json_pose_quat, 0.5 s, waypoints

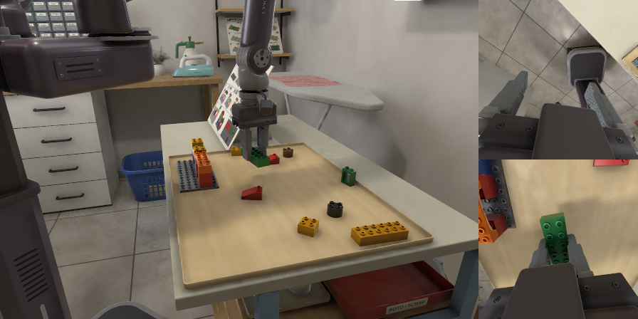R 303 -322 86, 0 -1 -100, 82 -57 0, 31. L 411 262 312, -1 0 -100, -27 -96 0, 94. Base. Camera -341 -677 362, 79 49 -37, 52 -85 -2
{"right": {"position": [0.303, -0.322, 0.086], "rotation": [0.003, 0.885, 0.465, -0.002], "gripper": 0.031}, "left": {"position": [0.411, 0.262, 0.312], "rotation": [0.000, -0.991, 0.137, 0.004], "gripper": 0.094}, "base": [0.000, 0.000, 0.000]}

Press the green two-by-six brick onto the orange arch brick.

{"right": {"position": [0.256, -0.219, 0.103], "rotation": [-0.001, 0.920, 0.392, -0.001], "gripper": 0.019}, "left": {"rotation": [0.000, -0.991, 0.137, 0.003]}}
